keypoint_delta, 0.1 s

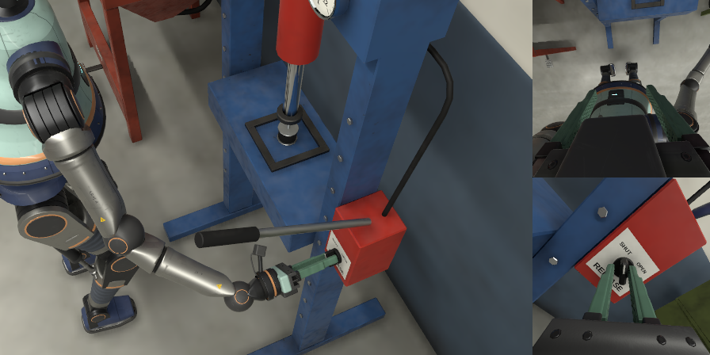R 211 1319 671, 90 0 43, 31 -71 -64, 22. L -235 824 1065, 0 100 0, 43 0 -90, 80. Camera 1367, 4 83 56, 100 -5 0

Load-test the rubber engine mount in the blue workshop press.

R501499499500497497498504503 L500500500
